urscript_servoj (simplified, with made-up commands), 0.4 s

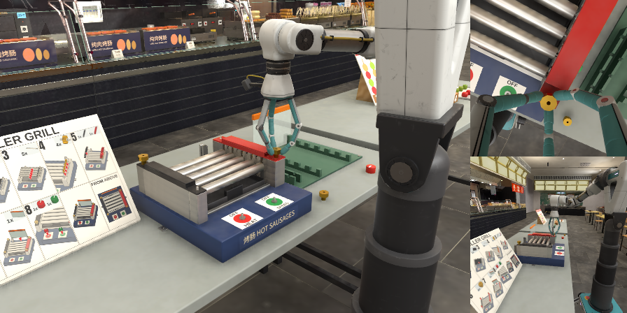R joints 36 59 -58 135 60 -95 169, 398 -232 938, 0 1 -100, -21 -98 -1, 19, tips 0 -16 199, 14 7 199, -14 9 199. Torso joints 490. Base. Camera -140 641 1326, 57 -73 -37, -80 -61 -2
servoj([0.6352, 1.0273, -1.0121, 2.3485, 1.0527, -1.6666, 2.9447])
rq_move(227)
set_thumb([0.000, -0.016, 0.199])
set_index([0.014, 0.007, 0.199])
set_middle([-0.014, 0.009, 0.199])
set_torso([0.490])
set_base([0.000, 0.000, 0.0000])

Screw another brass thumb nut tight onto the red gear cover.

servoj([0.6483, 1.0315, -1.0267, 2.3479, 1.0602, -1.6629, 2.8155])
rq_move(223)
set_thumb([0.000, -0.017, 0.199])
set_index([0.015, 0.008, 0.199])
set_middle([-0.016, 0.010, 0.199])
